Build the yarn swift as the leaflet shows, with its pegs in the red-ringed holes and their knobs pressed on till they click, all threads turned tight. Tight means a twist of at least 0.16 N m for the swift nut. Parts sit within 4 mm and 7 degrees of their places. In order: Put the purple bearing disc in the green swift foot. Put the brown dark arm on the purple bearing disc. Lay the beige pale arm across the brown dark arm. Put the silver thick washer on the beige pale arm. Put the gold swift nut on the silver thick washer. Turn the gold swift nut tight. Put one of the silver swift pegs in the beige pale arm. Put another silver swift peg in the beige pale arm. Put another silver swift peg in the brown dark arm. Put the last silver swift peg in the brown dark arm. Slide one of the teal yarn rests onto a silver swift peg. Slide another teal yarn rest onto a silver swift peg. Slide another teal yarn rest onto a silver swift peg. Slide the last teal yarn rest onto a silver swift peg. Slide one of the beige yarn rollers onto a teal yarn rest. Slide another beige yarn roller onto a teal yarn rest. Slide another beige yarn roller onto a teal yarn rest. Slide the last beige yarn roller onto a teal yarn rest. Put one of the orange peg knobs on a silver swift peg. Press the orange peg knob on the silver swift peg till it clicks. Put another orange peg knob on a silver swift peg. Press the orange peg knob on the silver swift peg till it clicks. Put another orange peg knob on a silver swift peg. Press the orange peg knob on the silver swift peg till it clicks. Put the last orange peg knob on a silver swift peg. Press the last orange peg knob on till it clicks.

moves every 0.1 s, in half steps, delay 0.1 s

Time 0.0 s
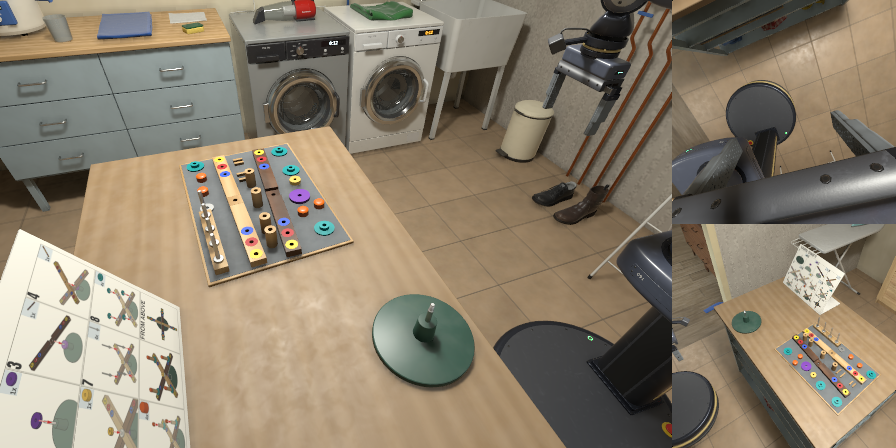C542 R621588428499600501471499596110e687505380

hold
B501498500
B504493501
B507486501
B511479501
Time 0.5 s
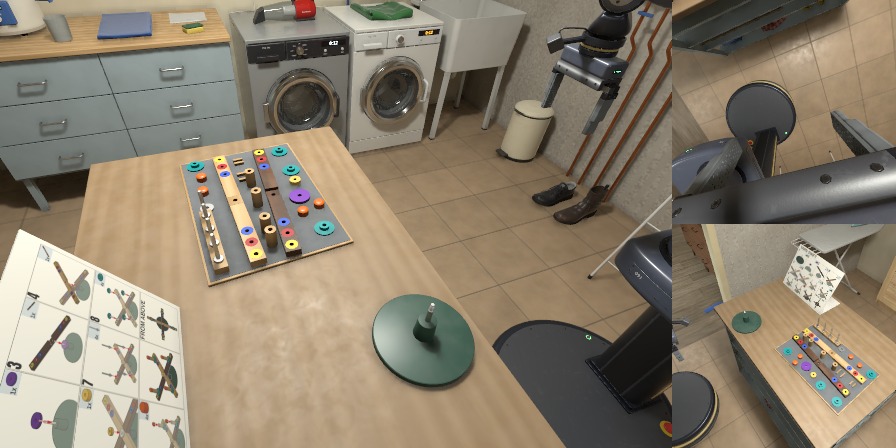C542 R619588429499600501470499596110e685505382

B515472502
B518466503
B521460503
B524455503
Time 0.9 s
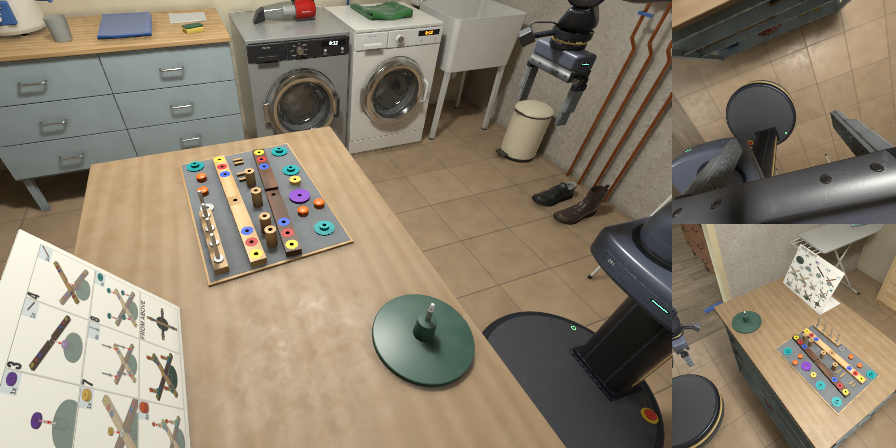C542 R607588441499600501470499595110e674505394

B526451504
B528448504
B531443505
B532440505
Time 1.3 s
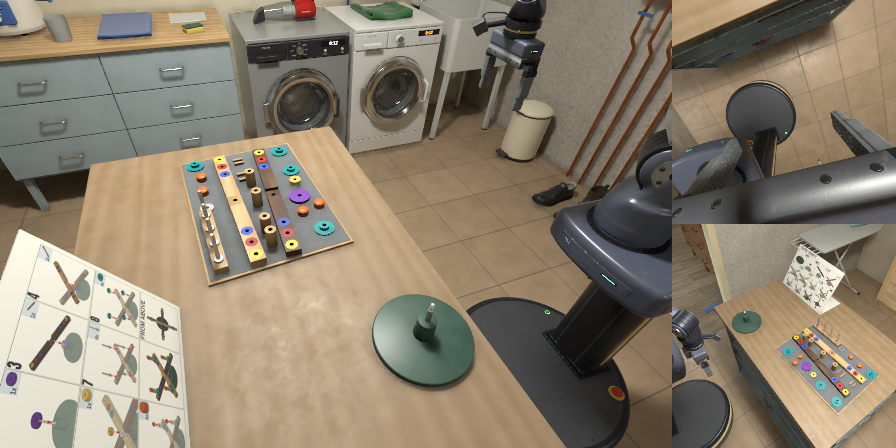C542 R584588460499600501468499595110e655505412

B532439505
B532439504
B534437504
B533438505
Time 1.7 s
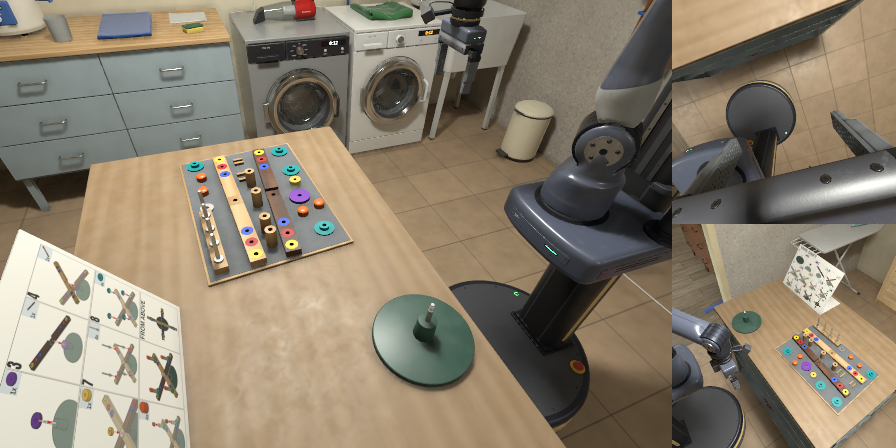C542 R561588481499600501467499594110e633505433

B532440505
B531443504
B529445504
B527448504
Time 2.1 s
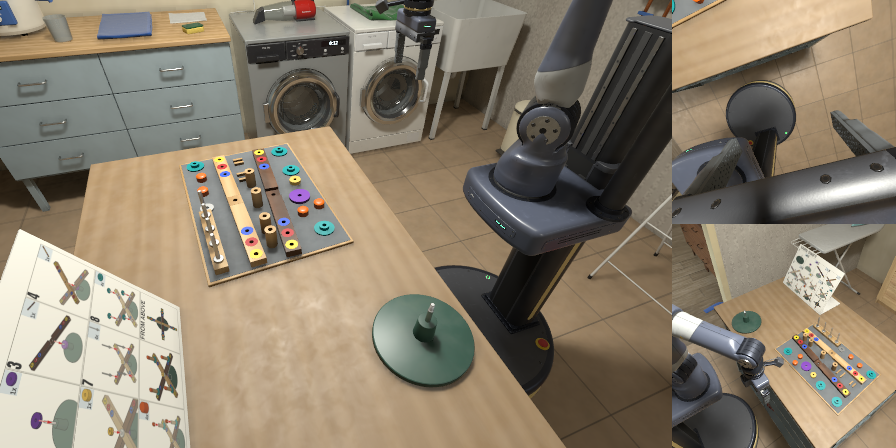C542 R540589499500600500466499594110e611505452

B525452504
B523457503
B520463503
B517469503
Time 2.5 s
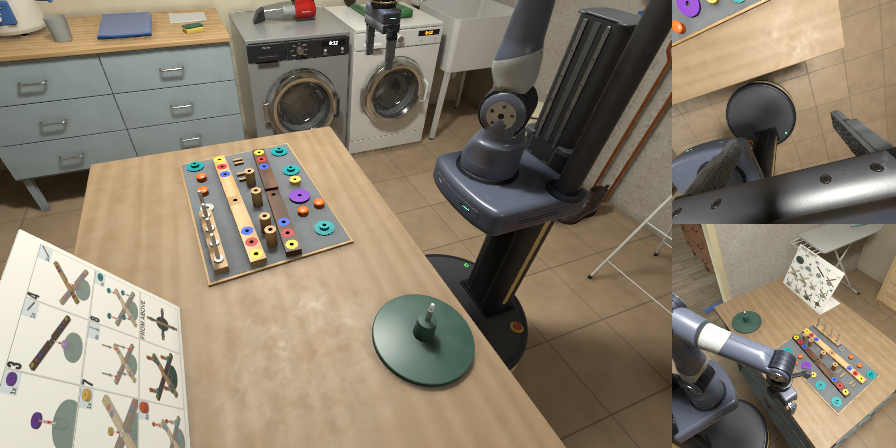C542 R526589511500600500465499594110e595505467

B513476502
B510482501
B506489501
hold
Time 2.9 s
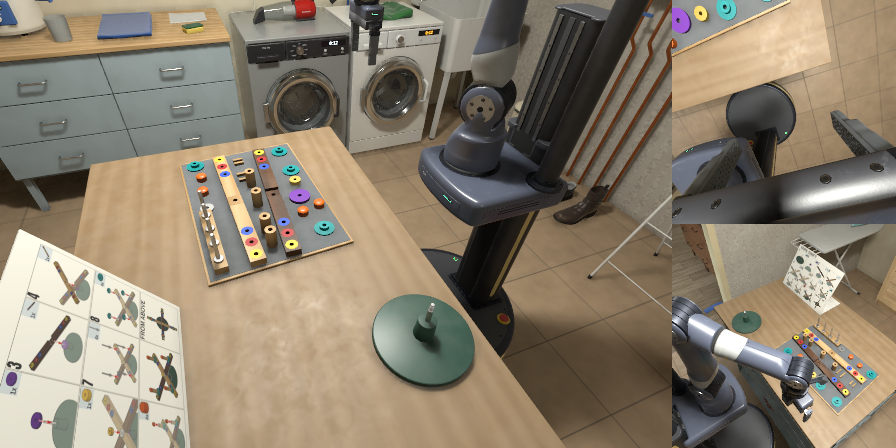C542 R518589517500600500464499593110e588505473

hold
hold
hold
hold
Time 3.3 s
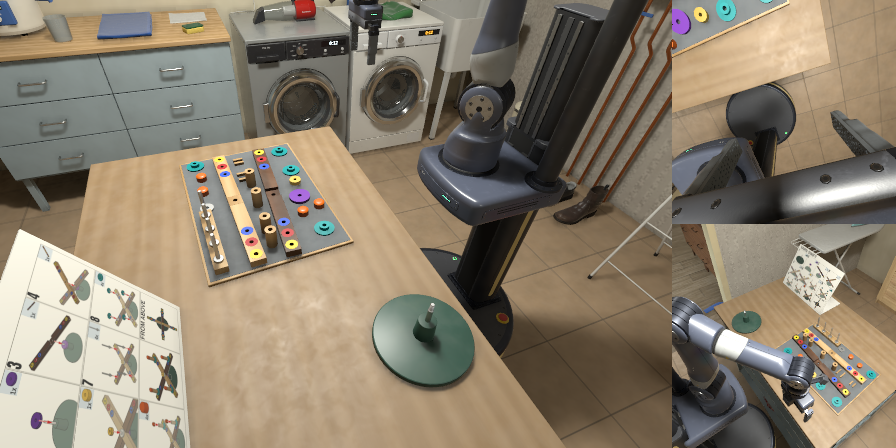C542 R519588516499600500464499593110e588505473

R497488497500500500460
R493480488500500500460
R481498466500504500460
R469522444500510500500
R461542432500514500500
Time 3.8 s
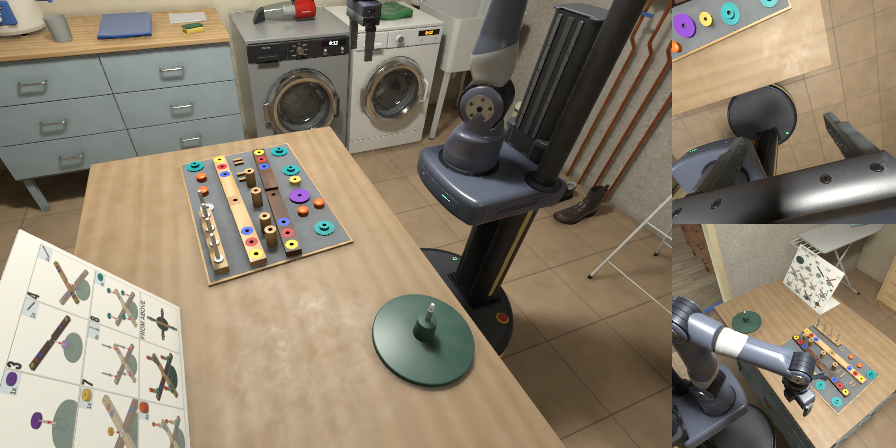C542 R515589509500600501468499595080e588506472

R458552428500516500500
R458558426500516500500
R458558428500516500500
R458560428498516501500
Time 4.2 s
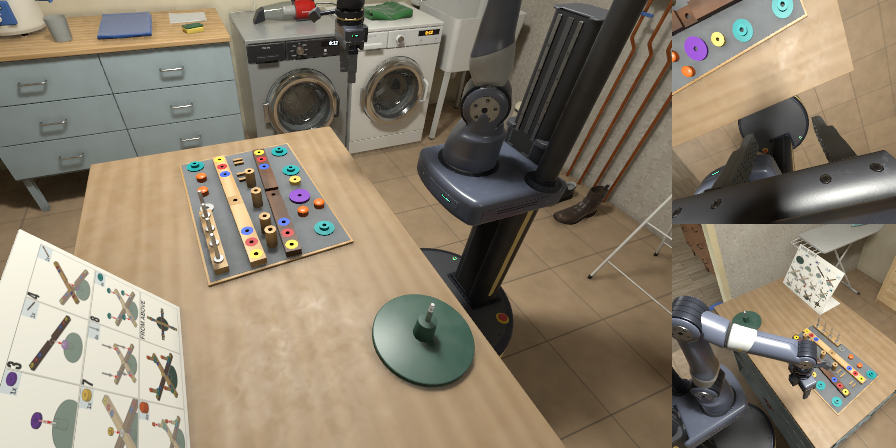C542 R507599495500600501478499598067e580506473

R459560432498516501500
R461562432499518502500
R459564430501518502500
R461562432500516500500
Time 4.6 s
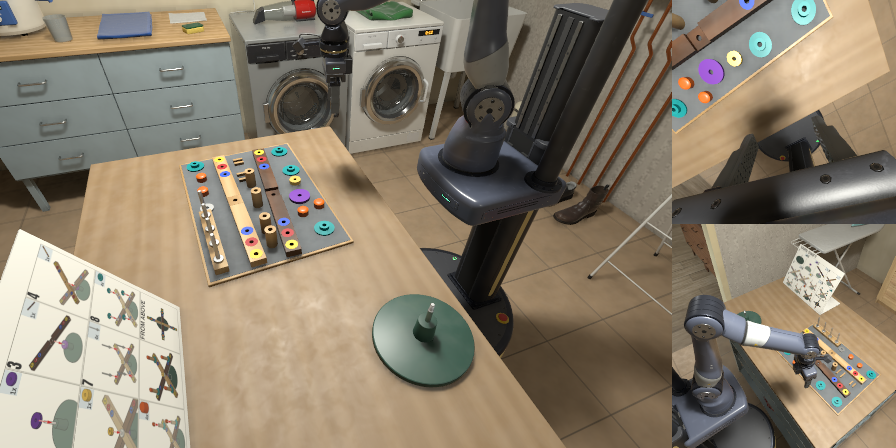C542 R498613479500600501491499600067e568509471

R459564432498516501500
R462564434498516501500
R461564432498516501500
R462564434499516502500
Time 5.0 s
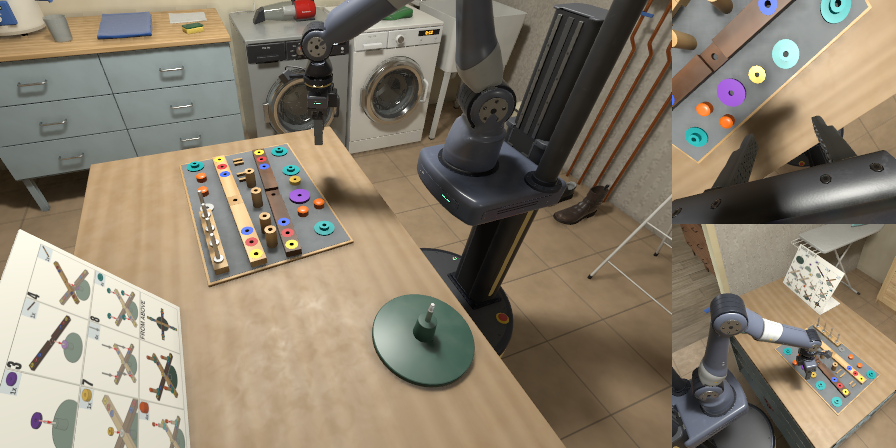C542 R488629462500600500505500600067e553515466

R462566436501518502500
R466562441500516500500
R470556448498512501500
R480544464499508502500
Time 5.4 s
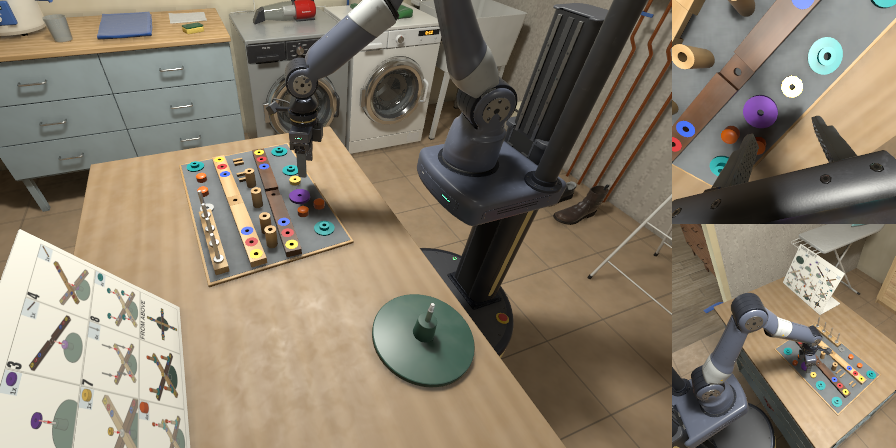C542 R481642450500600501516499599067e539524459

R488530478499506502500
R496514493
R499506498500500500500
hold
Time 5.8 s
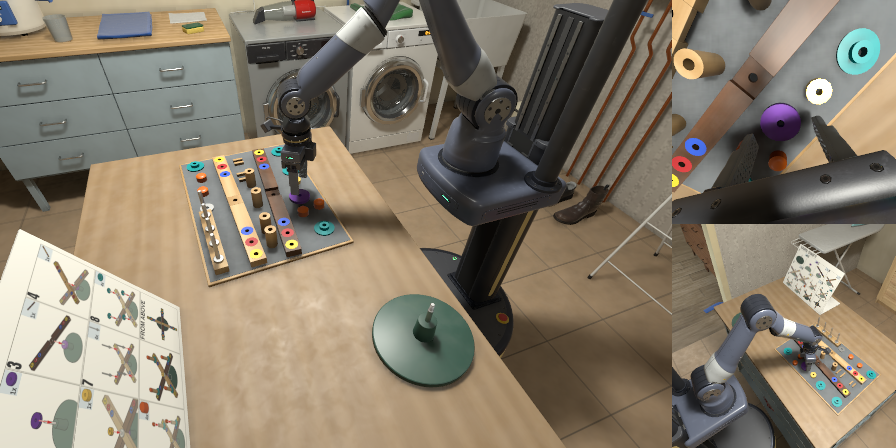C542 R479648445500600500519500598067e536527457

hold
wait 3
R503498503
hold
hold
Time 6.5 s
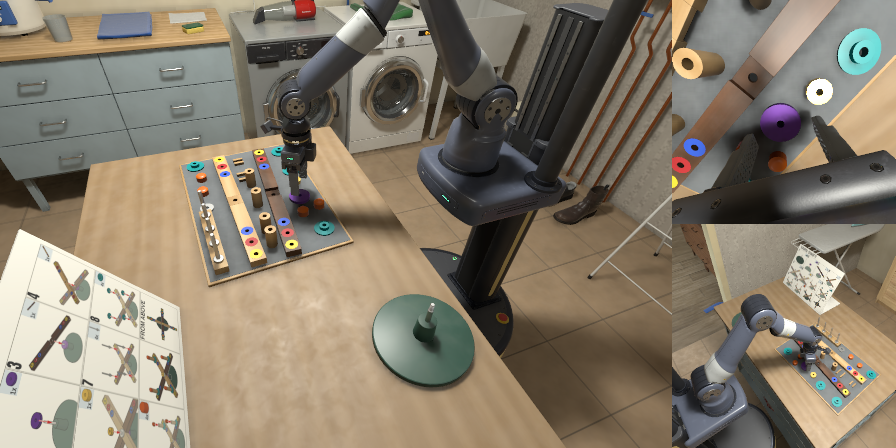C542 R479648446500600500519500598067e536527458

hold
R501514498
R501528496
R501534496
R499532498
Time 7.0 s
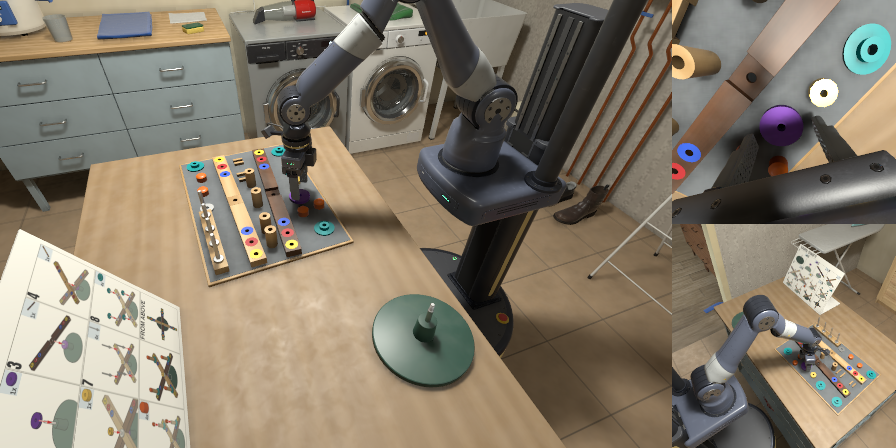C542 R479653445500600500519500598067e533530457

R500522500
R500510500
R502502499
hold
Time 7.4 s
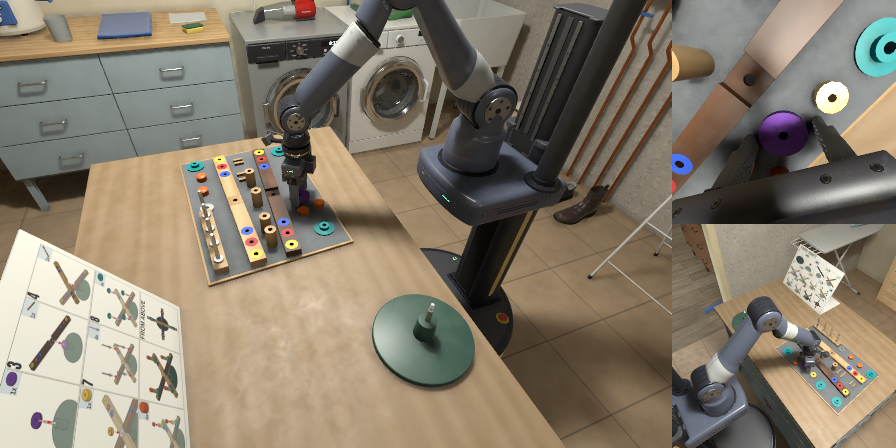C542 R479656444500600500519500598067e532532456

hold
R502498501498500501460
R501498502498500501460
R501500502500500500460
R502500501500500500460
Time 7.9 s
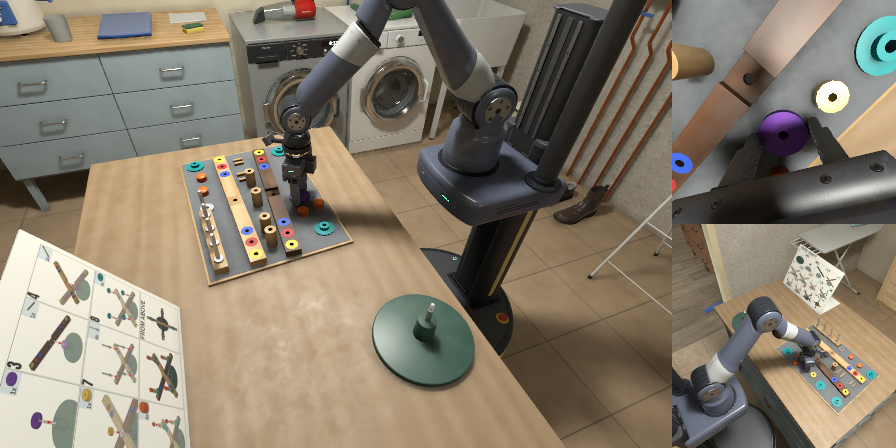C542 R479656444500600499519501598055e532532456

R502500501500500500490
R502500501500500500490
R500500500500500500490
hold
hold
R502500501
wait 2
R502484501
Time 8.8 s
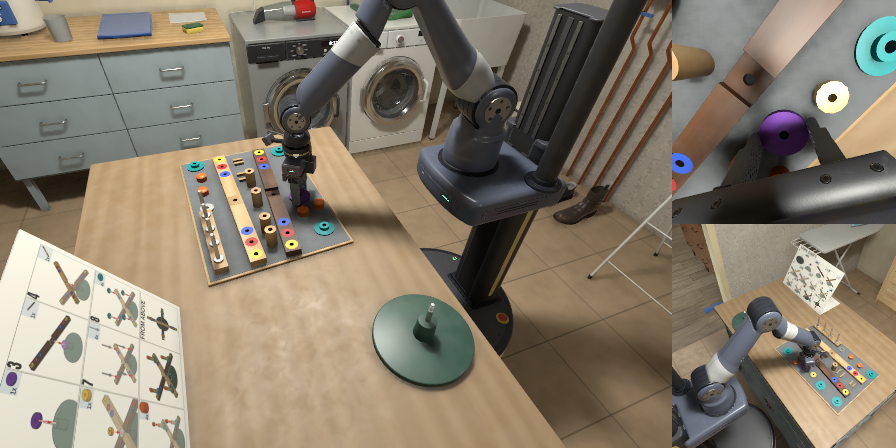C542 R479656444500600499519501598054e532531456

R503468497
R517456477500496500500
R533452452500490500500
R546454432500484500500
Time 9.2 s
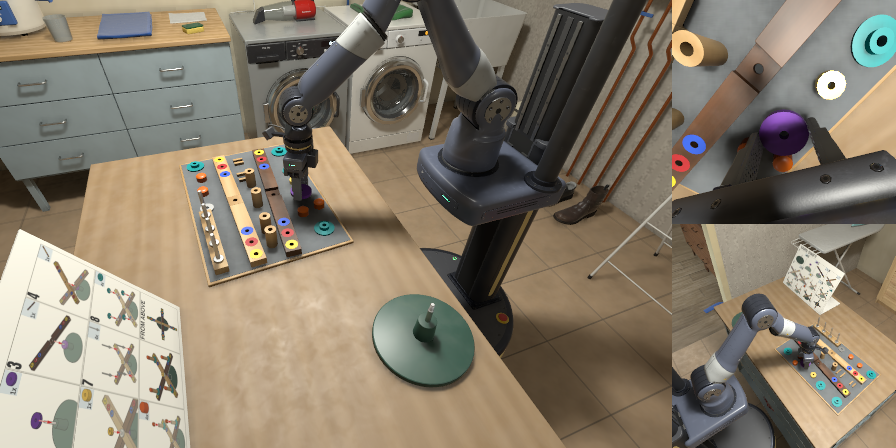C542 R482648439500600500516500599054e538526454

R551460420500478500500
R555468417500476500500
R555470417500478500500
R556472417499478498500
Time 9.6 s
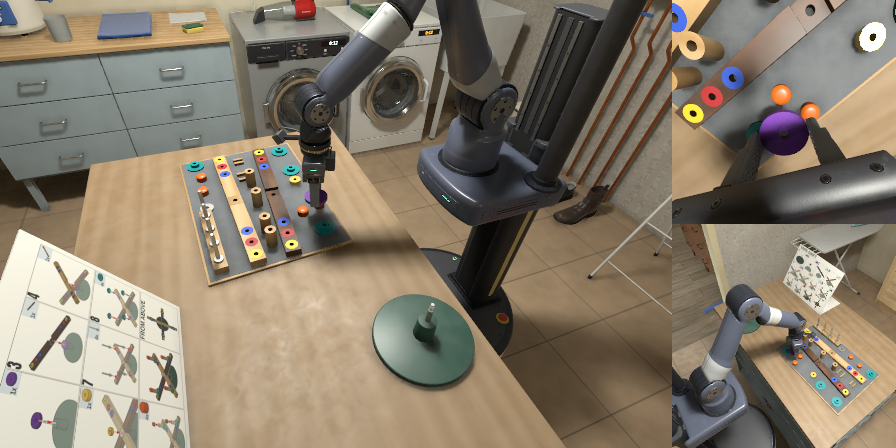C542 R495639419499600500497500600054e548521447

R556472417498478499500
R556474415498478501500
R556476415500478500500
R555478417499478498500
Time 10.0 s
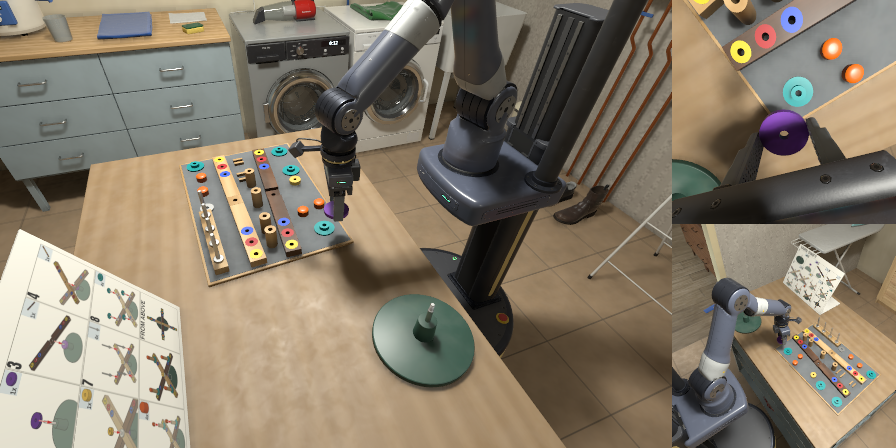C542 R506635402499600500482500598054e556519440

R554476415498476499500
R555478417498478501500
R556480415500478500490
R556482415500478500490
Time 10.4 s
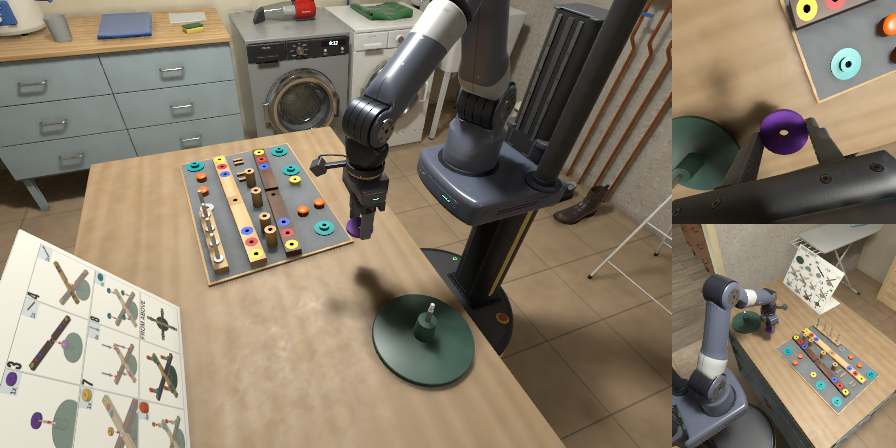C542 R519630383499600500465500594053e563518434

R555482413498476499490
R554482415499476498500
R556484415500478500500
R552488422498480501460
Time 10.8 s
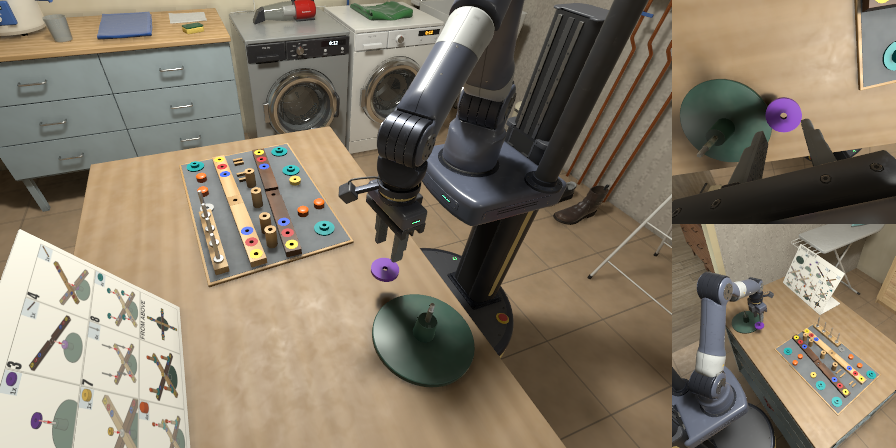C542 R533626362499600500448500585043e568521425

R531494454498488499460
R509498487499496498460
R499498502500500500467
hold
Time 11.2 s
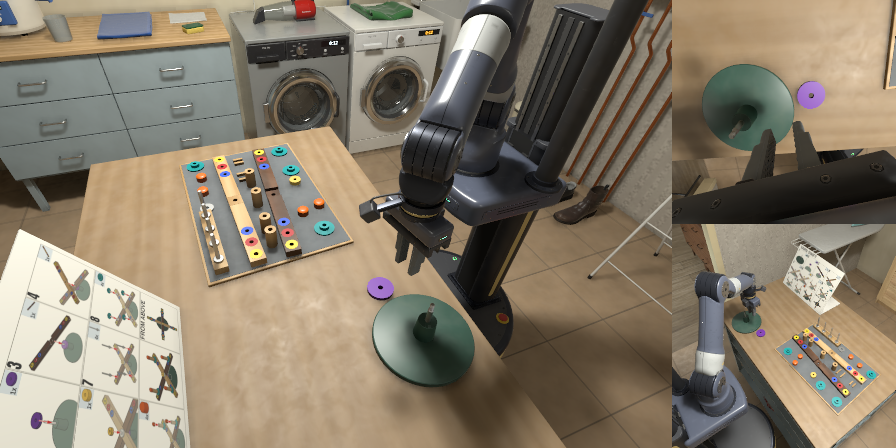C542 R535626358500600500445500583014e569522422

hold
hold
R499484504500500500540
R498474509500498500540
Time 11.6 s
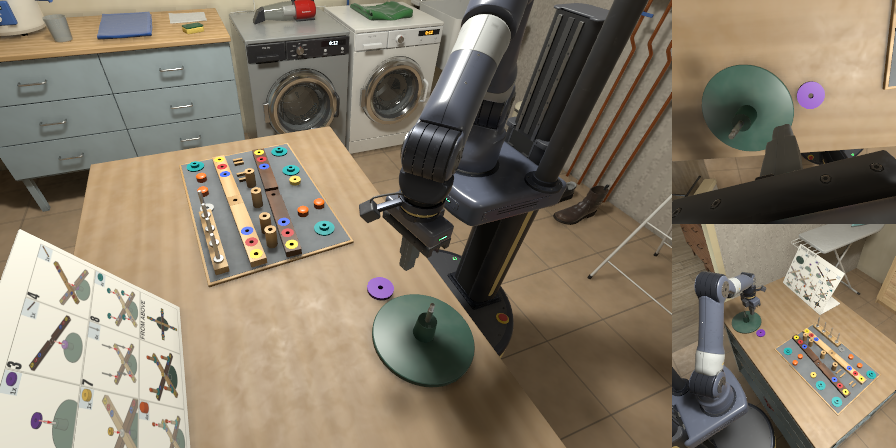C542 R535625358500600500445500583000e569522423

R492494517500488500540
R487522522500476500540
R487536522500470500540
R491536519500466500540
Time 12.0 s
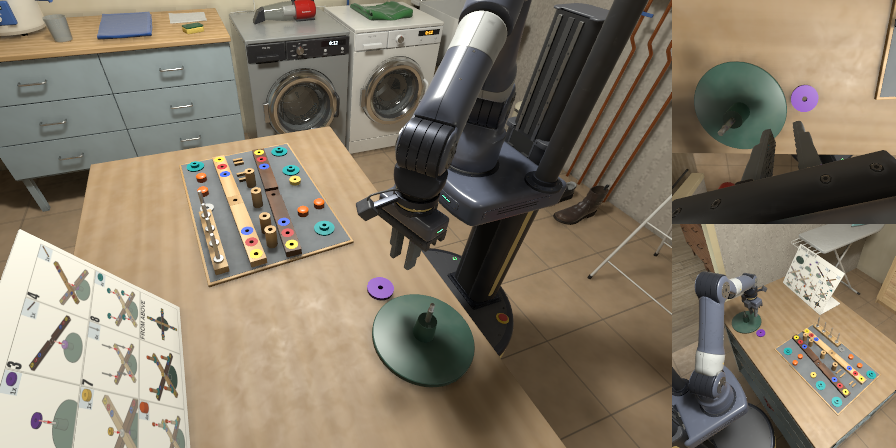C542 R533629362500600500430500572038e568522423

R493536519500464500535
R493536519498464501500
R493536519498464501500
R490536517500464500500
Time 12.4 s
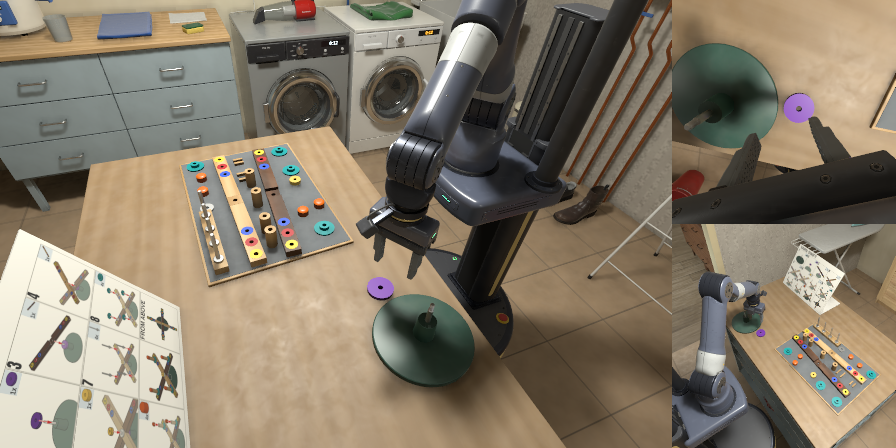C542 R531637365499600500413500549068e565524422

R492536517500464500500
R492536517500464500500
R492536517500464500500
R492538517500466500500
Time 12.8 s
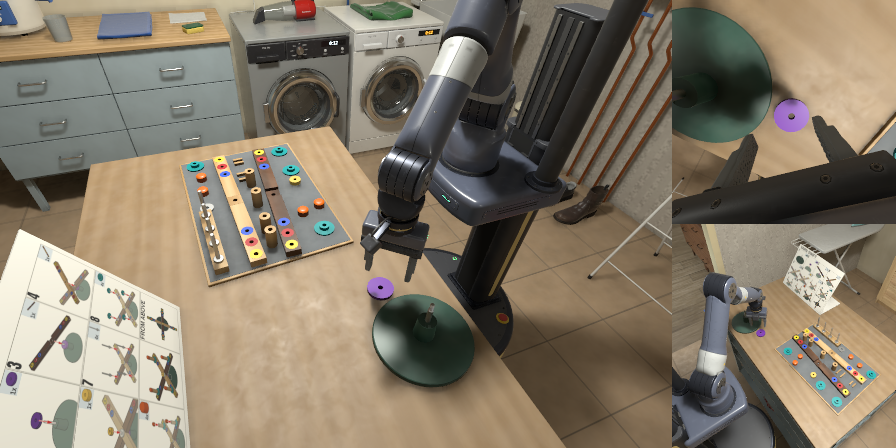C542 R529646369500600500403500524068e562527420

R493534514498470501500
R495526512498476501500
R498516509500486500500
R499506504
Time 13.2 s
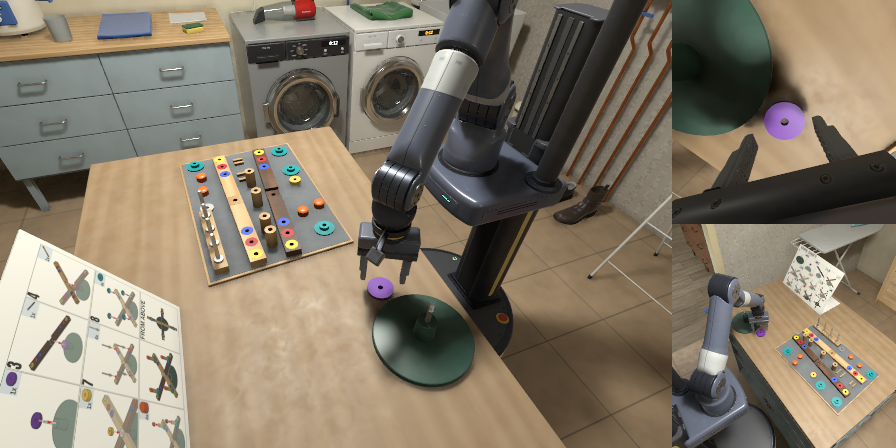C542 R528651370500600500400500509068e560529418

hold
hold
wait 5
R499512502
R498524501
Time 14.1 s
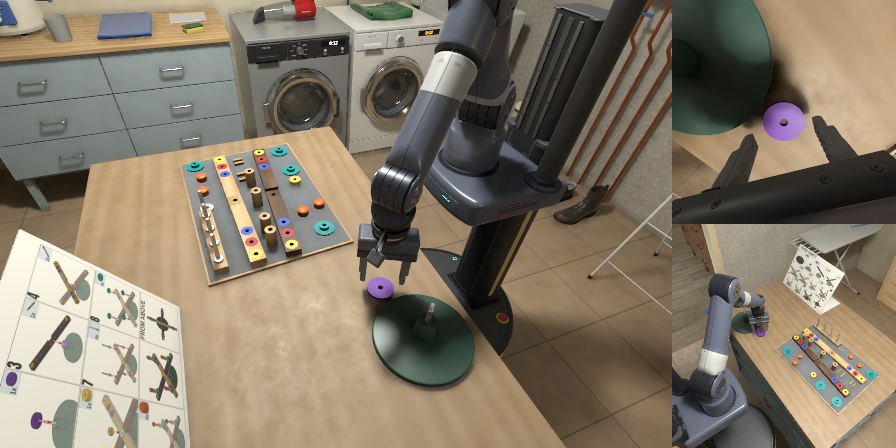C542 R528652370499600500400500509068e559530418

R498530501
R500526500
R501518502
R501508502
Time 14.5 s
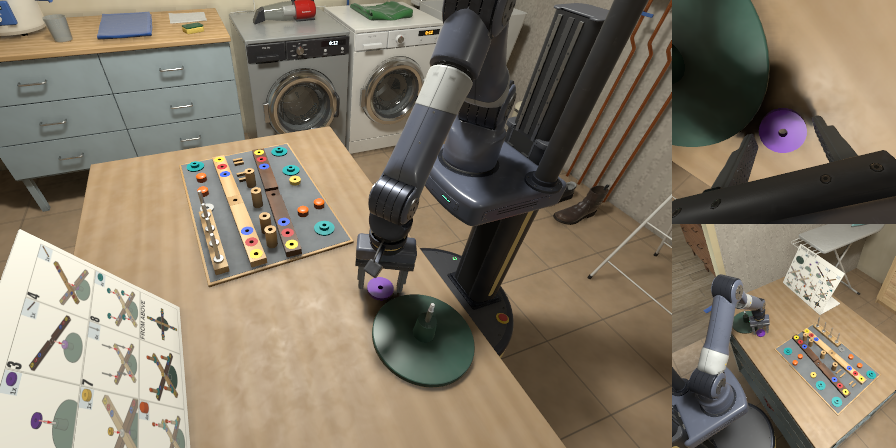C542 R527658370500600500400500509068e557533415

R501502502
hold
R501498504500500500460
R501498504500500500460
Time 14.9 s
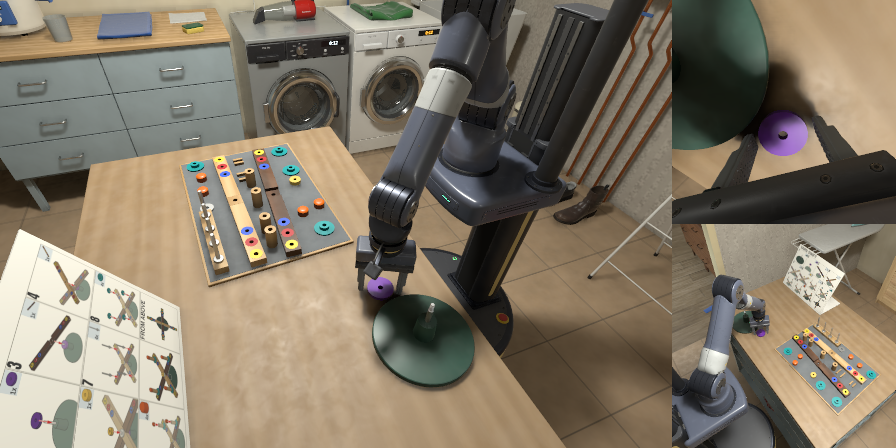C542 R528658370500600500400500509063e557533415

R501498502500500500460
R501500502500500500460
R501500502500500500490
R501500502500500500490
R501500502500500500490
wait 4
R501484504
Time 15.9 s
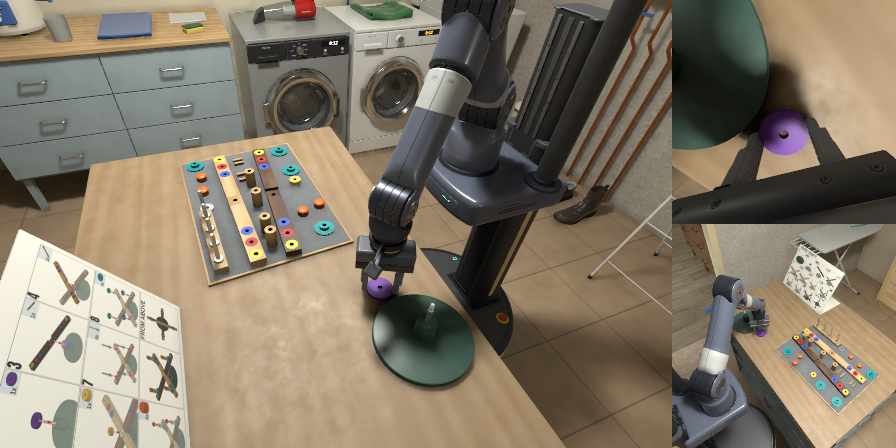C542 R527658370500600500400500509054e557533415

R501468504
R501444502
R503428497
R510418485500506500500
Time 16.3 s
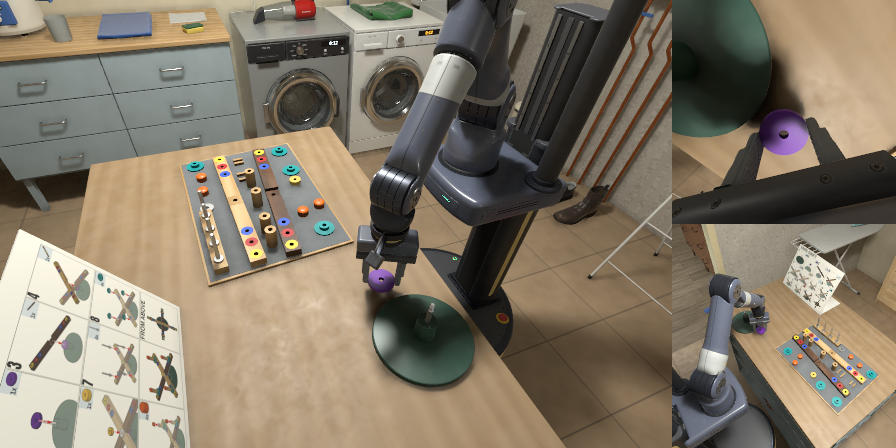C542 R528645369500600500401500510054e561528419

R521414470500514500500
R531422454500516500500
R539432444500518500500
R543448437499518498500
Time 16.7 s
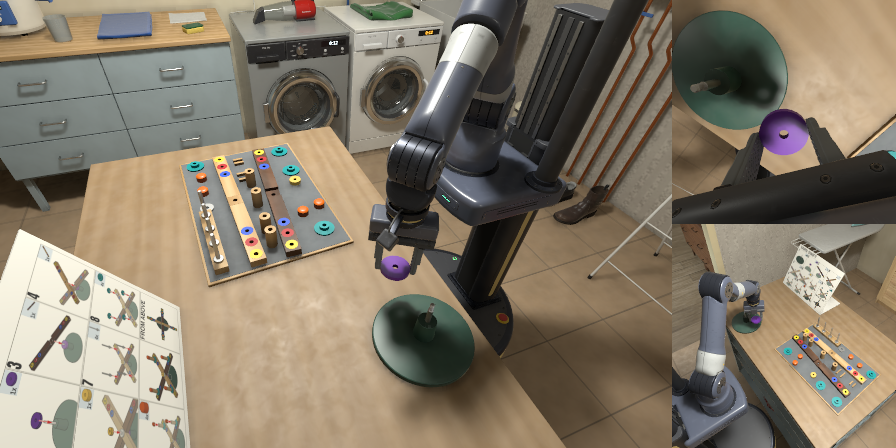C542 R534631360499600500402499521054e568523421

R545458430498518499500
R544476432498516501500
R540492440500512500500
R527508460500508500500
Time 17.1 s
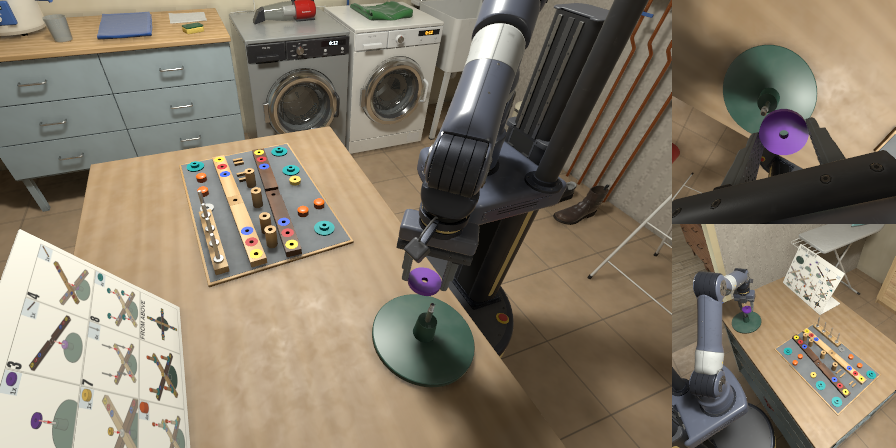C542 R544625345500600500405500533054e572526415

R514518482500506500500
R505514495
R502506499
R501500502498500501500
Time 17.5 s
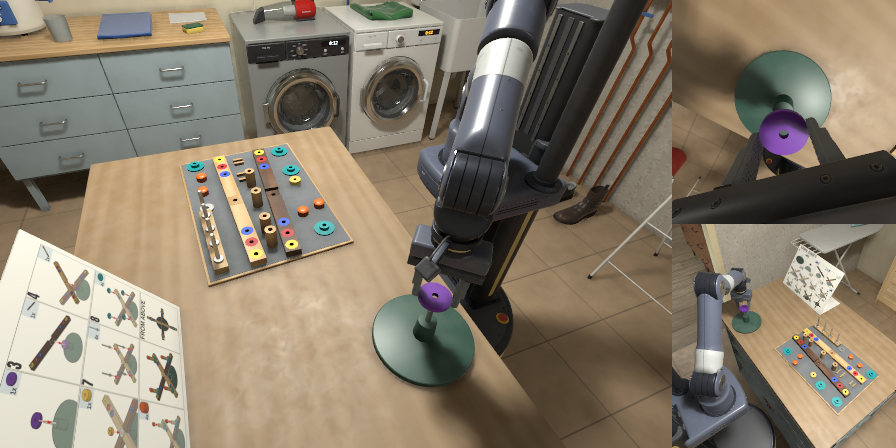C542 R546628342500600500406500535054e572529412

hold
hold
hold
R501502502
R501506502
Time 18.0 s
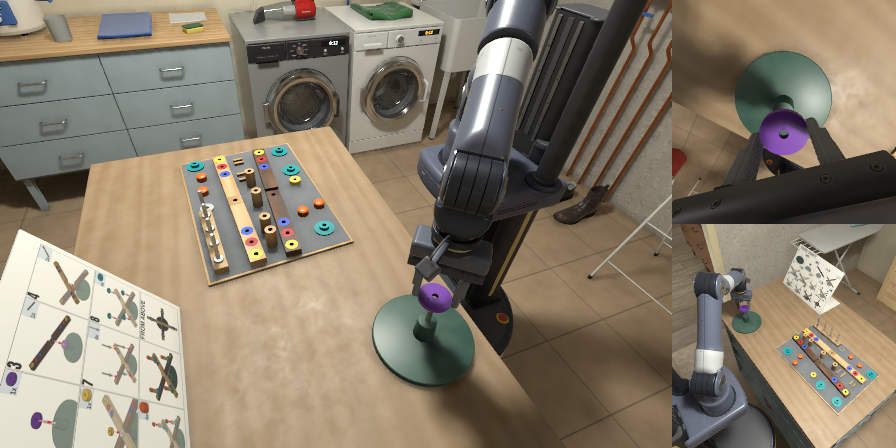C542 R546628342499600499406500535054e572528412

R501510502
R501510502
R501508502
R499508502
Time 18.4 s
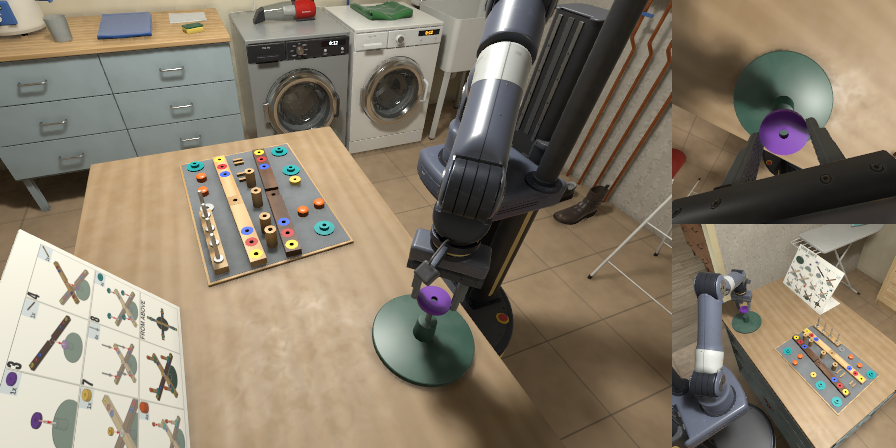C542 R546631342499600500406500535054e572529412

R499510502
R501510502
R501510502
R501510502
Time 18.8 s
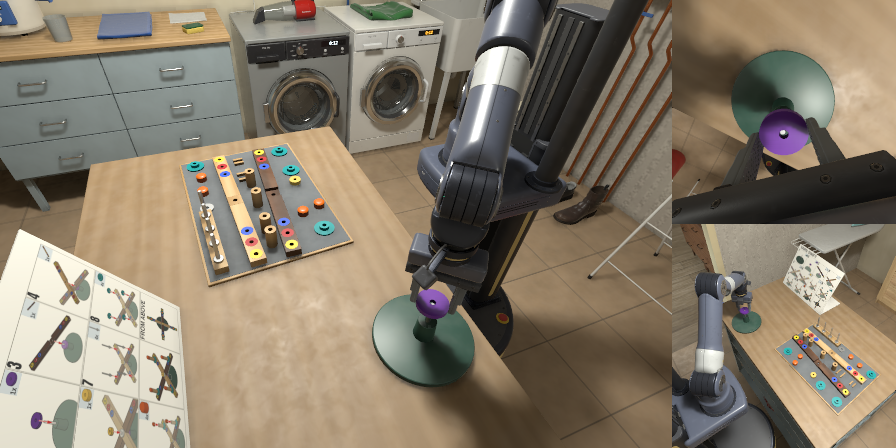C542 R546633342499600499406500535054e572530411

R501508502
R501508502
R501510502
R501510502
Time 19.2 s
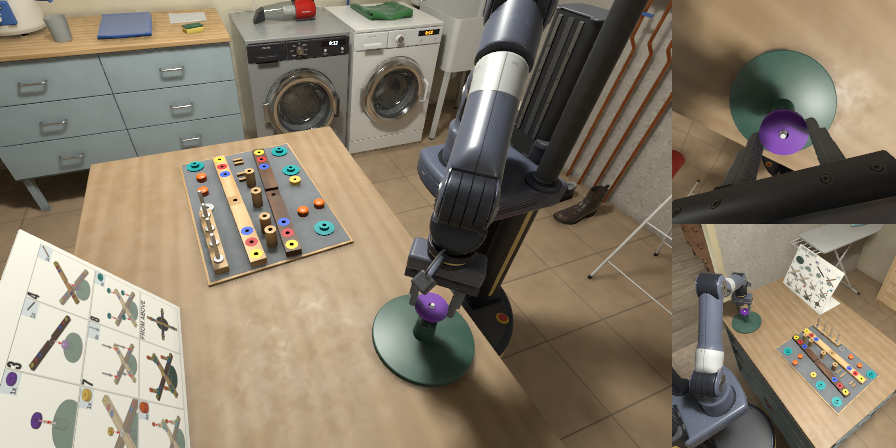C542 R546635342499600499406500535054e571531410

R501510502
R501510502
R501510502
R501510502
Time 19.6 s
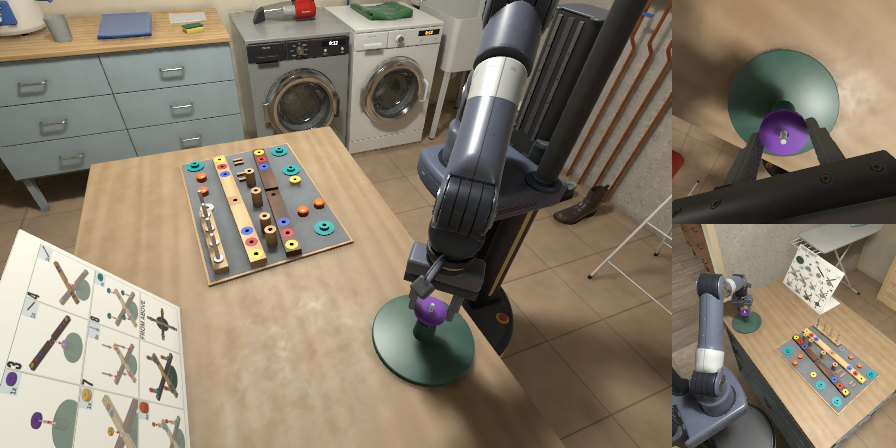C542 R546638342499600499406500535054e571532409

R501510502
R501508502
R501508502
R501508502
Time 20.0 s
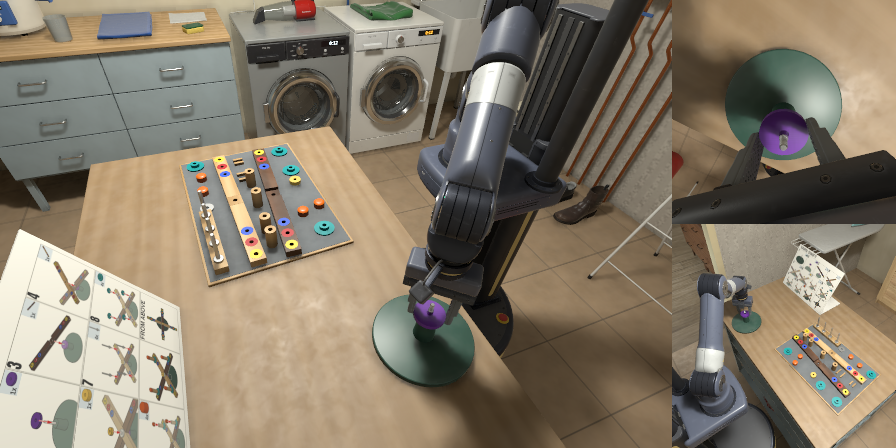C542 R546640342499600499406500535054e570533408

R499510502
R499510502
R501508502
R501506502
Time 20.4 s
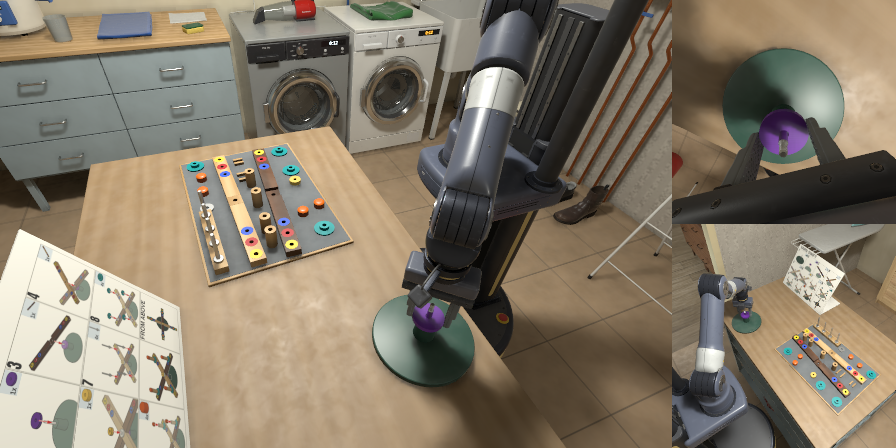C542 R545643342500600499406500535054e570534407

R501504502
hold
hold
R501500502500500500514
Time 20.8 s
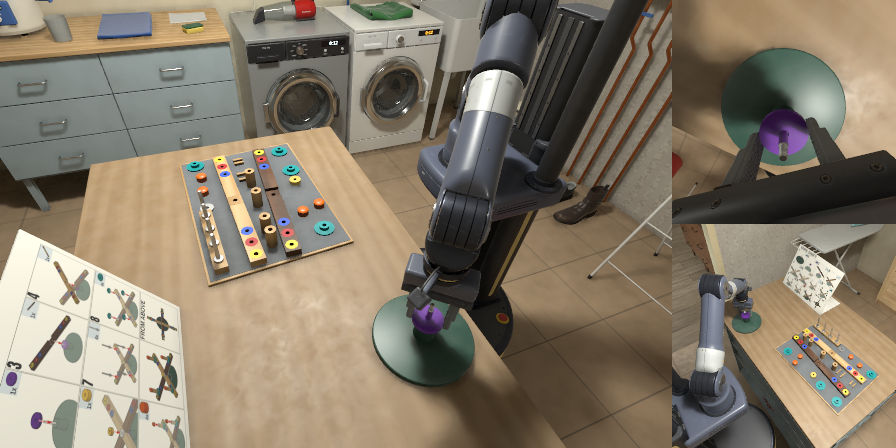C542 R545643342500600499406500535054e570534407

hold
hold
hold
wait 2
R501482504
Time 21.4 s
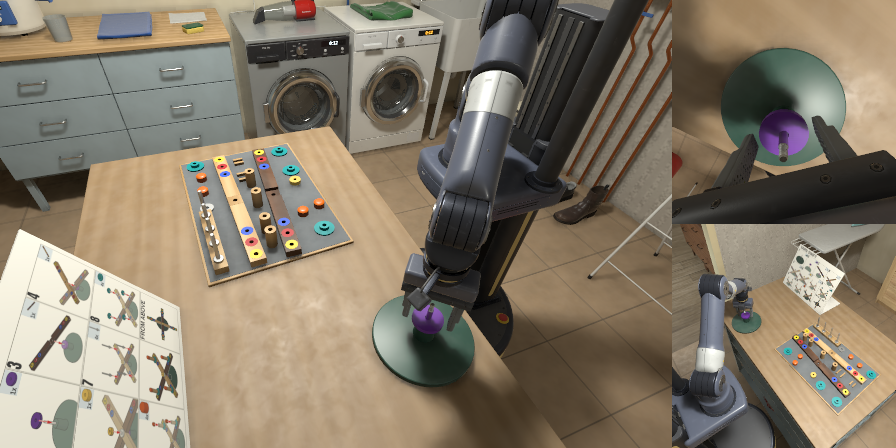C542 R545644342500600500406500535068e570535407

R501460504500500500480
R499436504
R494422510
R472436536500496500500
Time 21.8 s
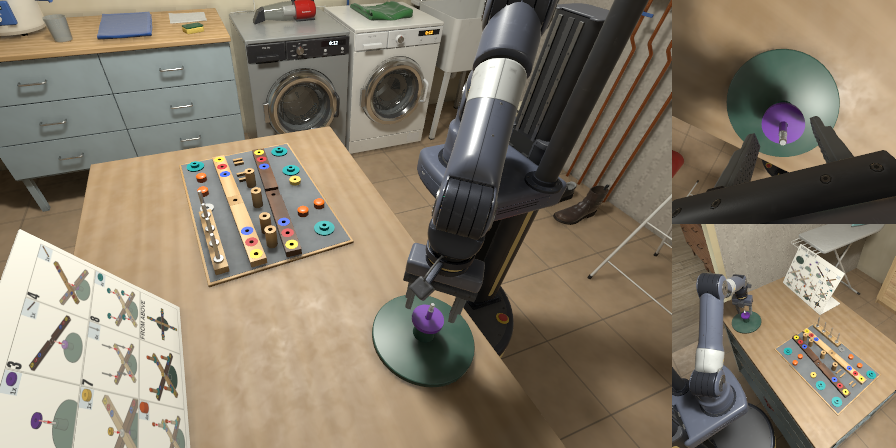C542 R545633342500600500406500535055e572529412

R450460567500490500500
R437478583499486498500
R434488586500484500500
R436494585500484500500
